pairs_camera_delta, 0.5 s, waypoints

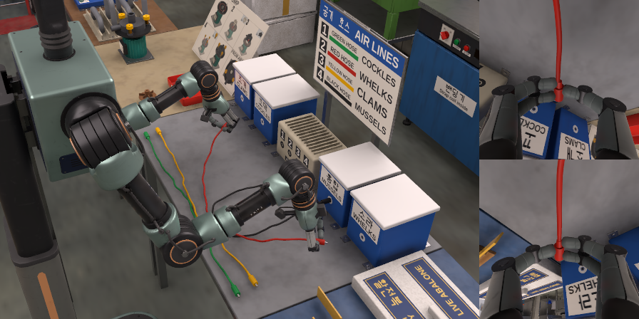R 203 218 1537, 29 75 60, 14 -65 75, 7, tips 0 -13 130, 12 11 130, -12 12 131. L -50 -103 1939, 25 65 72, -85 -21 48, 7, tips 0 13 130, 12 -10 130, -12 -12 131. Base. Camera 1202, 0 -78 -62

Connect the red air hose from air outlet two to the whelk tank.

R: position x=+55 y=-10 z=+0 rotation rx=+0.4 ry=-16.2 rz=-12.8 grip=-7 thumb thumb_x=+0 thumb_y=+12 thumb_z=-7 index index_x=+0 index_y=-9 index_z=-5 middle middle_x=+0 middle_y=-12 middle_z=-6 | L: position x=+104 y=+39 z=-65 rotation rx=-3.8 ry=+19.8 rz=+10.0 grip=-7 thumb thumb_x=+0 thumb_y=-14 thumb_z=-9 index index_x=+0 index_y=+10 index_z=-5 middle middle_x=+0 middle_y=+13 middle_z=-7 | base forward=+0 left=+0 turn_left=+0.0
